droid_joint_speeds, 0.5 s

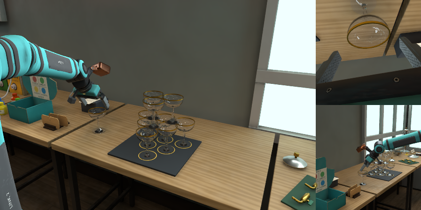R joints -42 -6 114 -14 40 24, 562 405 146, 51 25 -83, -45 89 -1, 110. Camera 6 -567 540, 66 66 -34, 71 -70 1

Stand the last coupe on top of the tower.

[0.00, 0.00, 0.00, 0.00, 0.00, 0.00, 0.00]
